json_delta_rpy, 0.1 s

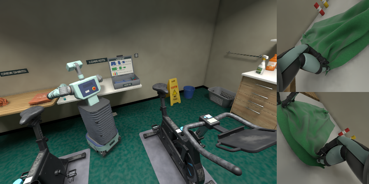R 468 -154 47, 3 -1 -100, 93 -36 3, 1, tips 10 31 105, 18 44 105, 2 44 107. L 610 12 16, 1 -2 -100, -70 71 -2, 0, tips 12 -29 105, 18 -41 105, 4 -43 105. Base. Camera -1368 656 822, 56 -69 -46, -80 -60 -8

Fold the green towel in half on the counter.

{"right": {"grip": 0.00}, "left": {"position": {"x": 0.0, "y": -1.0, "z": 0.0}}}
